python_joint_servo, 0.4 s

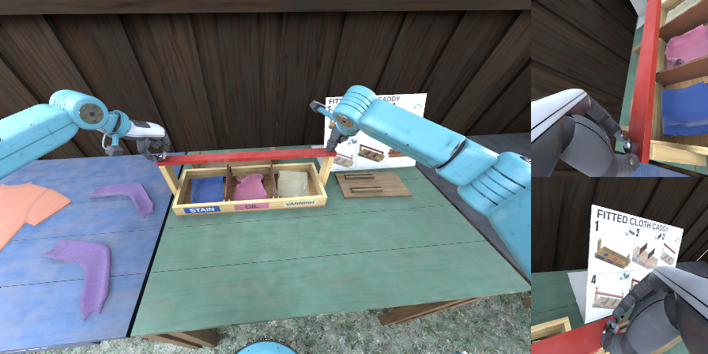R joints 79 39 -68 88 37 -90 99, 635 -272 1006, 21 16 -96, 62 -78 0, 12, tips 14 28 124, 15 66 126, 7 43 74. L joints 87 47 -77 77 80 -55 -18, 639 281 1005, 16 17 -97, -72 69 0, 11, tips 16 -28 124, 15 -66 126, 6 -44 74. Torso joints 317. Base. Head -5 45. Camera 145 -8 1374, 70 -6 -71, -9 -100 0
right.servo_j([1.383, 0.675, -1.195, 1.538, 0.647, -1.566, 1.727])
right.gripper.move(0.012)
right.move_thumb(0.014, 0.028, 0.124)
right.move_index(0.015, 0.066, 0.126)
right.move_middle(0.007, 0.043, 0.074)
left.servo_j([1.518, 0.821, -1.350, 1.352, 1.397, -0.959, -0.318])
left.gripper.move(0.011)
left.move_thumb(0.016, -0.028, 0.124)
left.move_index(0.015, -0.066, 0.126)
left.move_middle(0.006, -0.044, 0.074)
torso.move(0.317)
base.move(0.000, 0.000, 0.000)
head.move(-0.089, 0.789)

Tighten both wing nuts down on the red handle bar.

right.servo_j([1.424, 0.380, -1.196, 1.204, 0.530, -1.965, 2.317])
right.gripper.move(0.011)
right.move_thumb(0.017, 0.028, 0.124)
right.move_index(0.015, 0.066, 0.125)
right.move_middle(0.006, 0.044, 0.074)
left.servo_j([1.473, 0.705, -1.186, 0.970, 1.858, -1.223, -1.480])
left.move_thumb(0.014, -0.029, 0.125)
left.move_middle(0.006, -0.043, 0.074)
